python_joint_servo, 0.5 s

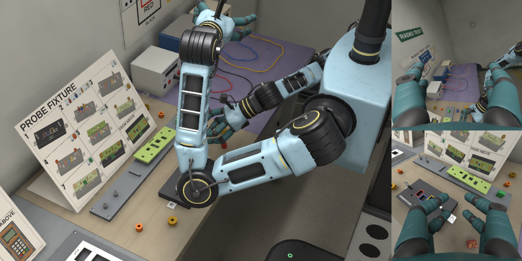R joints 28 30 -69 124 -1 -62 137, 434 42 100, 68 46 -57, 57 -82 1, 27, tips 19 -22 131, 19 22 131, -19 19 131, -19 -20 131. L joints 52 28 -3 127 -82 81 -104, 380 64 520, 22 -96 -18, -96 -17 -24, 112, tips 19 66 131, 19 -66 131, -19 -66 131, -19 66 131. Torso joints 709. Base. Camera -65 999 1080, 36 -65 -67, -87 -49 0
right.servo_j([0.492, 0.525, -1.203, 2.156, -0.015, -1.085, 2.400])
right.gripper.move(0.027)
right.move_thumb(0.019, -0.022, 0.131)
right.move_index(0.019, 0.022, 0.131)
right.move_middle(-0.019, 0.019, 0.131)
right.move_ring(-0.019, -0.020, 0.131)
left.servo_j([0.916, 0.486, -0.055, 2.220, -1.435, 1.416, -1.820])
left.gripper.move(0.112)
left.move_thumb(0.019, 0.066, 0.131)
left.move_index(0.019, -0.066, 0.131)
left.move_middle(-0.019, -0.066, 0.131)
left.move_ring(-0.019, 0.066, 0.131)
torso.move(0.709)
base.move(0.000, 0.000, 0.000)

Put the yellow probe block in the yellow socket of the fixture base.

right.servo_j([0.974, 1.016, -1.483, 2.056, 1.342, -0.410, 1.264])
right.move_middle(-0.019, 0.020, 0.131)
right.move_ring(-0.019, -0.019, 0.131)
